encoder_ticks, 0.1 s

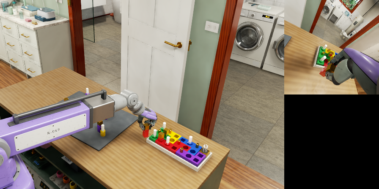R joints -2 86 86 -9 -51 16, 725 15 144, -1 0 -100, 98 -18 -1, 17, tips 15 31 122, 23 63 123, 7 63 123, -8 29 65, -17 31 57. Torso joints 702. Base. Camera 9 -794 982, 55 66 -52, 78 -62 5
2027,3031,86,1943,1467,2229,17,15,31,122,23,63,123,7,63,123,-8,29,65,-17,31,57,702,0,0,2048

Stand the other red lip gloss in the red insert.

2089,3037,122,2061,1477,2031,3,17,48,116,23,55,121,6,54,120,-8,29,64,-16,31,57,702,0,0,2048
